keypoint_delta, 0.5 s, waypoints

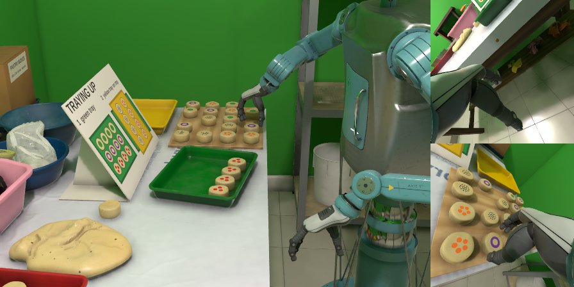R 115 610 1646, 0 100 0, -72 0 70, 64, tips 15 7 125, 21 86 125, 4 86 125. L 243 753 1079, 0 100 0, 100 0 4, 96, tips 15 12 123, 21 -106 124, 4 -106 125. Base. Camera 1449, 0 39 92, 100 1 0

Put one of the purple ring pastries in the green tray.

R500528498504500497496500503t500498500i500503500m500503500 L500500500500500500500500500 B500500500
